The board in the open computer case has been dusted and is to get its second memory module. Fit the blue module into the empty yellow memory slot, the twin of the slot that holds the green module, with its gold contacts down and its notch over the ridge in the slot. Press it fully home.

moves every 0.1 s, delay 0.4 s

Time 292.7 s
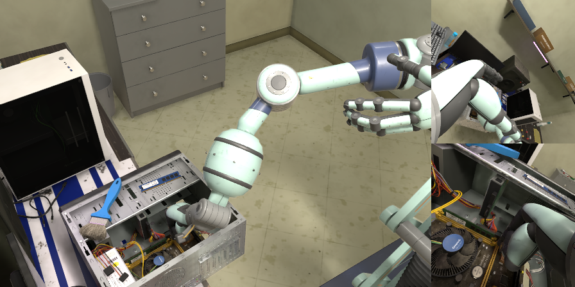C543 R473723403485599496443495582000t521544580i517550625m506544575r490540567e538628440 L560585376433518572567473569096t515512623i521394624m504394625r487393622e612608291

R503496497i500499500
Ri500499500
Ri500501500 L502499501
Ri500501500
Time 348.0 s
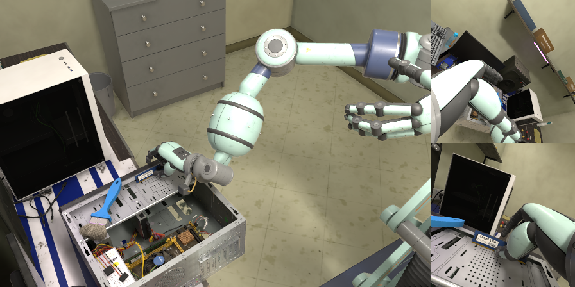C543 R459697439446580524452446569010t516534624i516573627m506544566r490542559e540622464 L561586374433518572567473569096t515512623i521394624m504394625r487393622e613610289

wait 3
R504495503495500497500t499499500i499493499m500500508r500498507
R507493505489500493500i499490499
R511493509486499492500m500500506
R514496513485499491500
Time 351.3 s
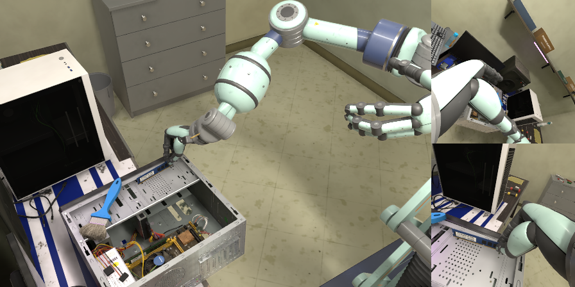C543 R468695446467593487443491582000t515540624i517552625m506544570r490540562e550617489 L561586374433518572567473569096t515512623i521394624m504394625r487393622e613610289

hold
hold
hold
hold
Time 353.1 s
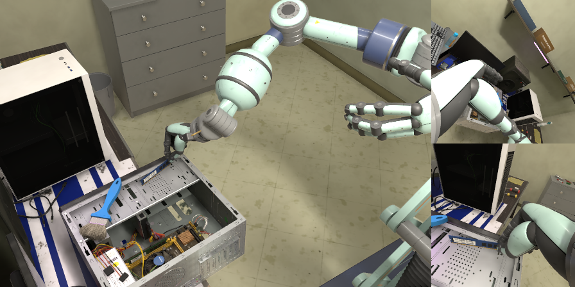C543 R469691444466593487444492582000t514540624i517552625m507544566r490538558e551615490 L560586374433518572567473569096t515512623i521394624m504394625r487393622e613610289

R499494459503506496500
R497500457503506495500
R498503457503506495500
R503507461502505496500
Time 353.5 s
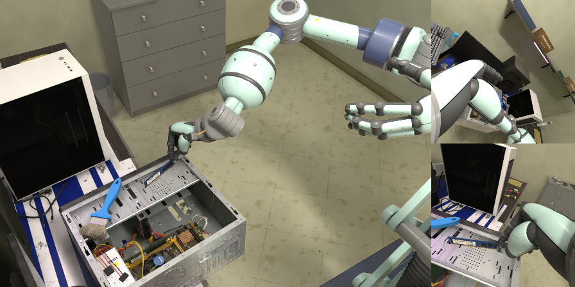C543 R473683433468594488446492583000t514541624i517552625m507544566r490538558e546611481 L561586374433518572567473569096t515512623i521394624m504394625r487393622e613610289

R507512465501504498500
R509519475
R509525484
R506530494500500500500
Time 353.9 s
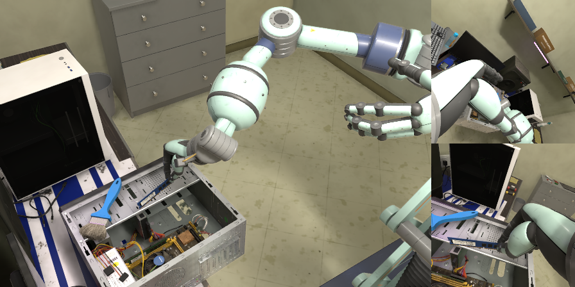C543 R471684415474597495452492587000t514541624i517552625m507544566r490538558e539611460 L560586374433518572567473569096t515512623i521394624m504394625r487393622e613610289

R502531500
R500529503
R500525504
R500518504
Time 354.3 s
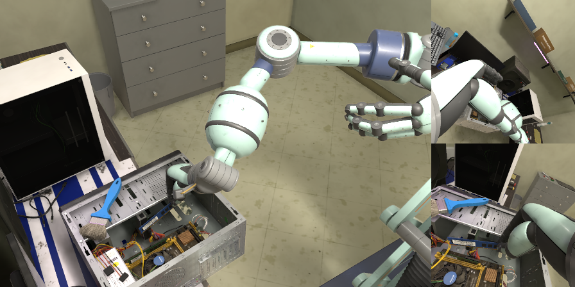C543 R474693405476597497455492589000t514541624i517552625m507544565r490538558e538617451 L561586374433518572567473569096t515512623i521394624m504394625r487393622e613610289

R500511503
hold
R502500501
hold
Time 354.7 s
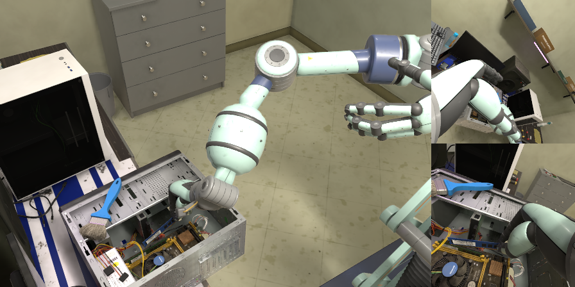C543 R474706406476597497455492589000t514541624i517552625m507544565r490538558e538623449 L560586374433518572567473569096t515512623i521394624m504394625r487393622e613610289

hold
R500501501499501500500
R498504500499503499500
R496508498499505499500
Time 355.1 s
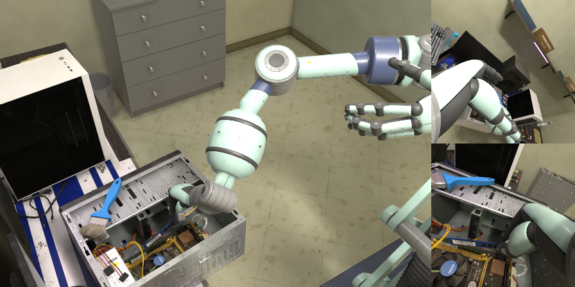C543 R474708406475597497455492589000t514541624i517552625m507544565r490538558e538624448 L561586374433518572567473569096t515512623i521394624m504394625r487393622e613610289

R494511497498506499500
R492513496498506499500
R492513495499505499500
R494512495500502499500
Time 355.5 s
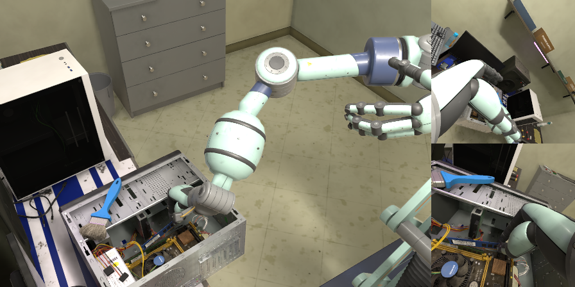C543 R472710405476597497458493591000t514541624i517552625m507544565r490538558e538626446 L561586374433518572567473569096t515512623i521394624m504394625r487393622e613610289

R495510496501500499500
R497508498
R499505499
R501503499
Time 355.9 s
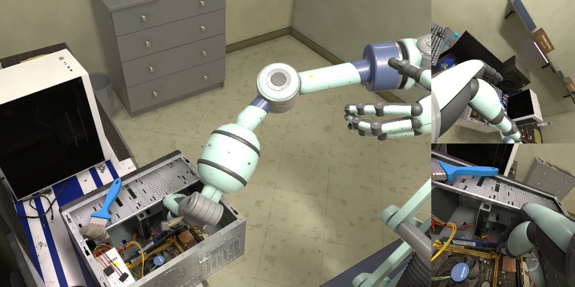C543 R469716403478598497464495593000t514541624i517552625m507544565r490538558e539632438 L560586374433518572567473569096t515512623i521394624m504394625r487393622e613610289

R501502500
hold
hold
hold
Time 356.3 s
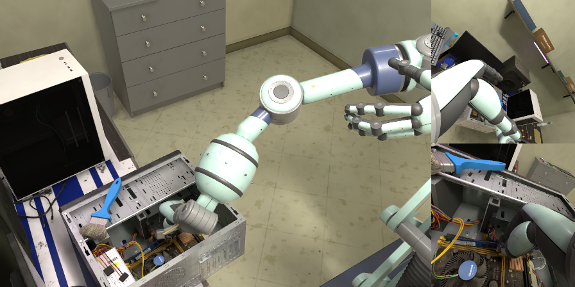C543 R467719402479598497464495593000t514541624i517552625m507544565r490538558e540635434 L560586374433518572567473569096t515512623i521394624m504394625r487393622e613610289

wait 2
R502497501
hold
R502498501
hold
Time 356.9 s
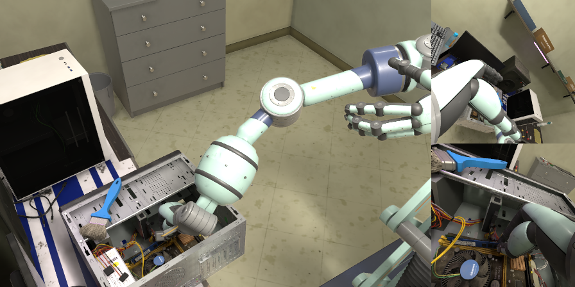C543 R467720402479598497464495593000t514541624i517552625m507544565r490538558e540635433 L561586374433518572567473569096t515512623i521394624m504394625r487393622e613610289

hold
R503499501
R503500501
R503501501
R503501502
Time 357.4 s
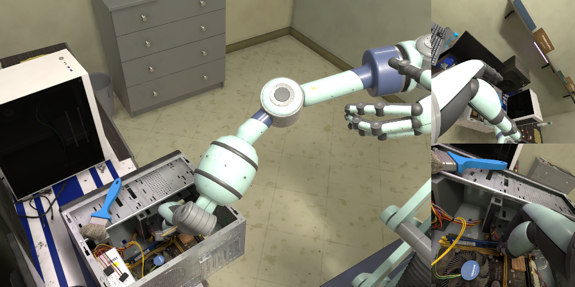C543 R466720402479598497464495593000t514541624i517552625m507544565r490538558e540635433 L561586374433518572567473569096t515512623i521394624m504394625r487393622e613610289

hold
R502499503
R502500502
hold
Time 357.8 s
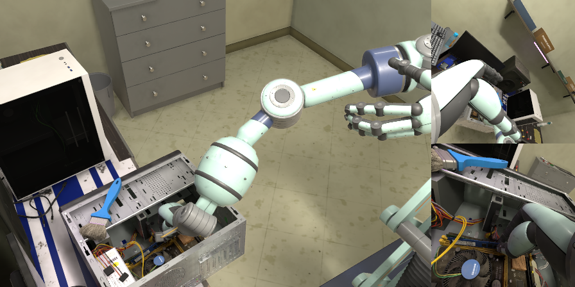C543 R466721401479598497464495593000t514541624i517552625m507544565r490538558e540636432 L561586374433518572567473569096t515512623i521394624m504394625r487393622e613610289

R503500501
hold
hold
hold
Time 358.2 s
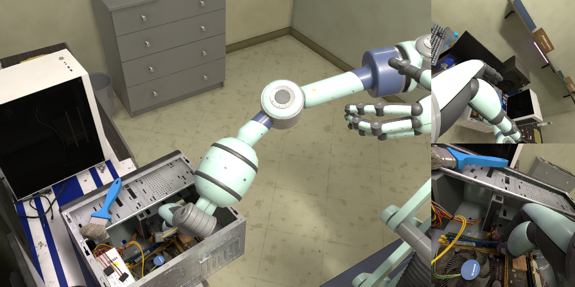C543 R466721402479598497464495593000t514541624i517552625m507544565r490538558e540636432 L561586374433518572567473569096t515512623i521394624m504394625r487393622e613610289

R503499501
R503500501499501501500
R502501501499501502500
R501501500499501503500
R501501500499500502500
R501500500499500502500
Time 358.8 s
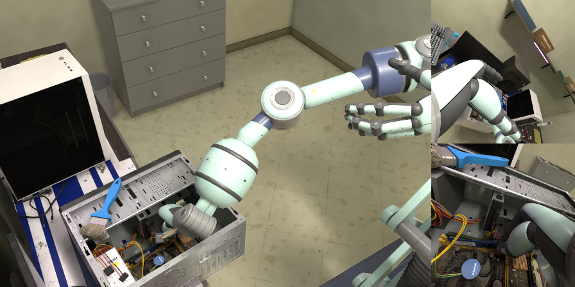C543 R466722401478598497464495593000t514541624i517552625m507544565r490538558e540637432 L561586374433518572567473569096t515512623i521394624m504394625r487393622e613610289

R501499500499500501500
R501499500
hold
hold
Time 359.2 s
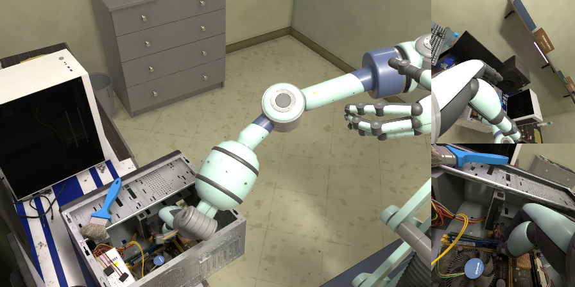C543 R465723401475597496465495594000t514541624i517552625m507544565r490538558e541638431 L561586374433518572567473569096t515512623i521394624m504394625r487393622e613610289

hold
hold
Rt501504498i501496498
Rt500493499i499505501
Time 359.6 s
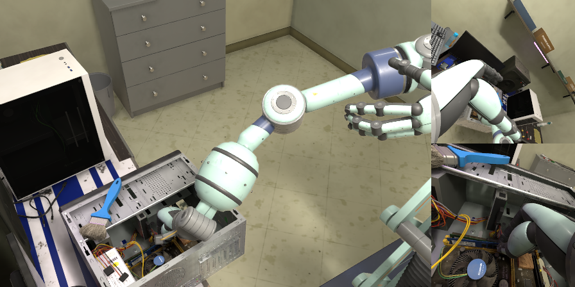C543 R465723401475597495465496594000t514541624i517552625m507544565r490538558e541638431 L561586374433518572567473569096t515512623i521394624m504394625r487393622e613610289

Rt501494498
Rt501494498i499505500
Rt499494500
Rt498497501i499505500
Rt498500502i499505501
Ri502503501
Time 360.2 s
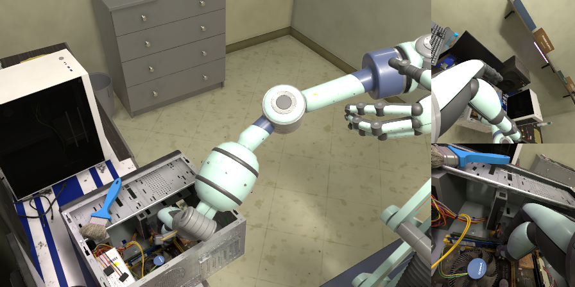C543 R465723400475597495465496594000t515535622i516554625m507544566r490538558e541638431 L561586374433518572567473569096t515512623i521394624m504394625r487393622e613610289

Rt501504501i502501500
Rt502504502
Rt502503502
Rt502500501
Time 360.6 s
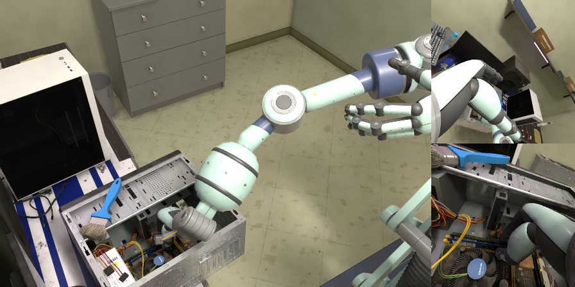C543 R465723400475597495465496594005t513532623i516560626m507544566r490538558e541638431 L561586374433518572567473569096t515512623i521394624m504394625r487393622e613610289

Rt502498499i498501500m500500509r500501506
R503497502t502496498
R503494502i499501500m500500506
R504489502t500498500i499501500m500500502r500502503
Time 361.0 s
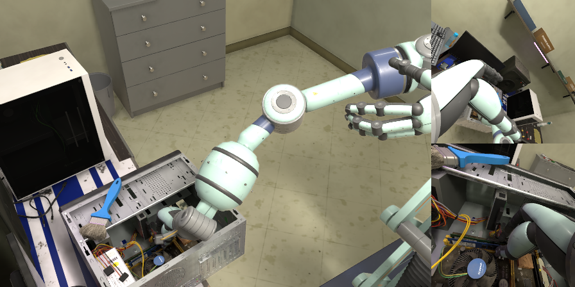C543 R465723400475597495465496594002t514535626i518560625m507544565r490538558e541638431 L561586374433518572567473569096t515512623i521394624m504394625r487393622e613610289

R506487502500499500500
R510488499501495499500
R514491495502491497500
R517494492504488495500
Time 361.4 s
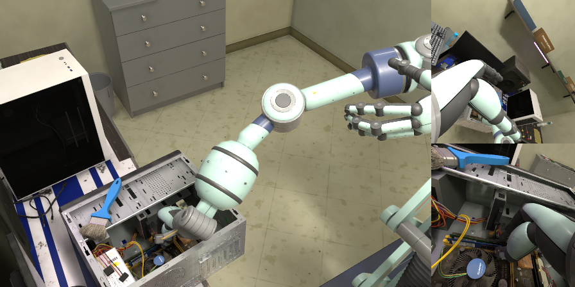C543 R465721400475597495465496594005t516532624i516561625m507543574r490539565e540636432 L560586374433518572567473569096t515512623i521394624m504394625r487393622e613610289

R519495490504487495500
R517496491503489496500 L502499501
R513497494502492497500
R507498497501496498500
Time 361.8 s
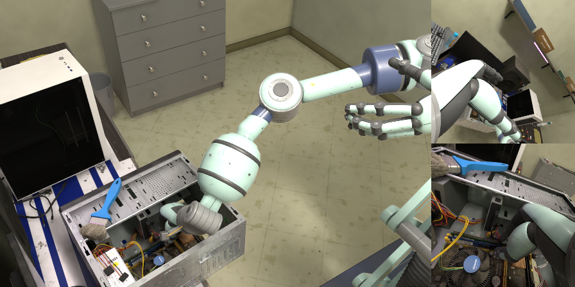C543 R470718398480598495454495589006t515532624i515561625m507543574r490540566e539632436 L561586374433518572567473569096t515512623i521394624m504394625r487393622e613610289

hold
R502499501
hold
Rt500501500
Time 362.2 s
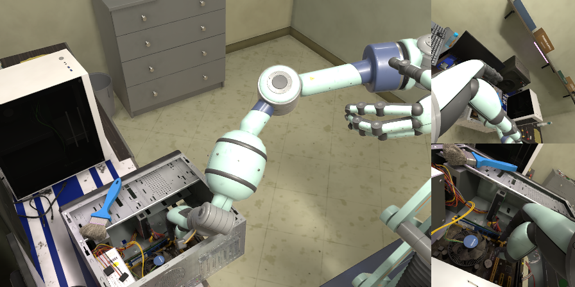C543 R475717395484599496444495582006t515532624i515561625m507543574r490540566e538630438 L561586374433518572567473569096t515512623i521394624m504394625r487393622e613610289

Rt514505500i499511501m499502503r500500501
Rt537522492i500538498m498511532r500499516
Rt547539477i503564486m496554551r497525547
Rt534551462i509562477m497598528r494577547
R502498501t504553457i508539478m499596493r493598516
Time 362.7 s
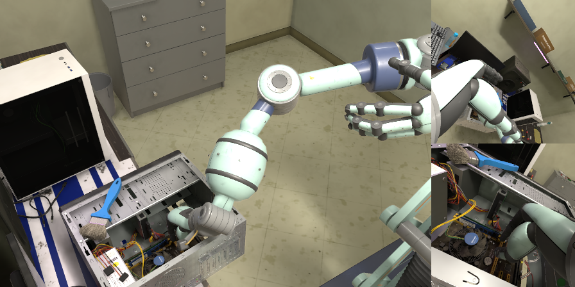C543 R475717395485599496444495582005t516532624i515562625m507543574r490540566e538630438 L561586374433518572567473569096t515512623i521394624m504394625r487393622e613610289

Rt492535470i508516486m502556476r496574486
Rt492514488i504505495m502511492r499530482
Rt500498501i499493506m501493505r500509492
Rt498485510i492463523m499451521r501481512
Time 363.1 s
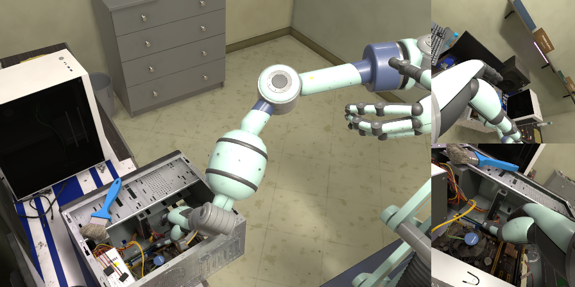C543 R475717395485599496444495582032t569578596i521631610m502619624r485589622e538630438 L561586374433518572567473569096t515512623i521394624m504394625r487393622e613610289

Rt488472514i491431526m500410499r503434515
Rt475461508i495425514m502411466r506406483
Rt468458496i500446500m503447450r506428449
Rt475470492m502485466
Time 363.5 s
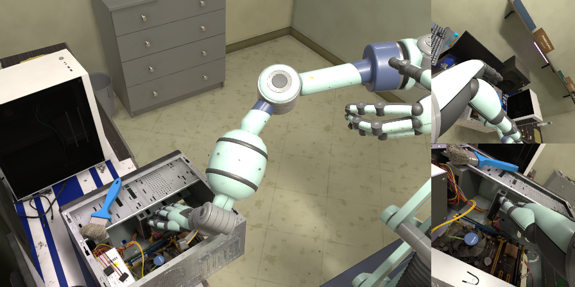C543 R475717395485599496444495583024t561600576i524634606m504643612r483640602e538630438 L561586374433518572567473569096t515512623i521394624m504394625r487393622e613610289

Rt486484494i500493498
Rt494495498i499500500m500500496r500500494
R501499502t498498499i500499500
R500502506501499500500t499499499
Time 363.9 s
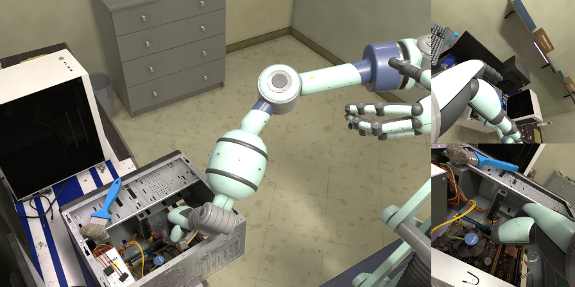C543 R475717395485599496444495583000t532555585i517551626m506544581r489541578e538630438 L561586374433518572567473569096t515512623i521394624m504394625r487393622e613610289

R498506512
R496510518t498500500
R494513521500500499500
R494512518t499500500
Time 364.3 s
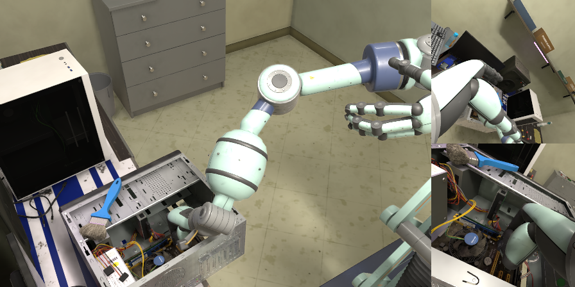C543 R475717395485599496444495582000t523544581i517548625m506544574r490540566e538630438 L561586374433518572567473569096t515512623i521394624m504394625r487393622e613610289

R494509511
R496504504
R498501501
R500500500
